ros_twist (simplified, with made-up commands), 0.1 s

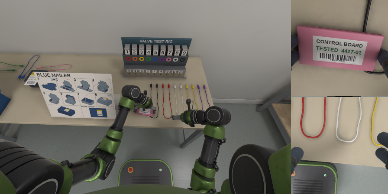R 395 -211 912, 47 0 -88, 15 -98 8, 99, tips 0 -59 145, 12 58 147, -12 58 147. L 465 4 818, 7 0 -100, -14 -99 -1, 106, tips 0 61 147, 12 -62 147, -12 -63 147. Base. Head 0 58. Camera 101 0 1576, 53 0 -85, 0 -100 0

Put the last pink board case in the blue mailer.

right_twist: {linear: {x: 0.000, y: 0.000, z: 0.000}, angular: {x: 0.00, y: 0.00, z: 0.00}}
right_gripper: {position: 0.100}
right_thumb: {thumb_x: 0.000, thumb_y: 0.000, thumb_z: 0.000}
right_index: {index_x: 0.000, index_y: 0.000, index_z: 0.000}
right_middle: {middle_x: 0.000, middle_y: 0.000, middle_z: 0.000}
left_twist: {linear: {x: 0.000, y: 0.000, z: 0.000}, angular: {x: 0.00, y: 0.00, z: 0.00}}
left_gripper: {position: 0.090}
left_thumb: {thumb_x: 0.000, thumb_y: 0.010, thumb_z: 0.002}
left_index: {index_x: 0.000, index_y: 0.000, index_z: 0.000}
left_middle: {middle_x: 0.000, middle_y: 0.000, middle_z: 0.000}
cmd_vel: {linear: {x: 0.000, y: 0.000}, angular: {z: 0.00}}
head: {pan: 0.00, tilt: 0.00}
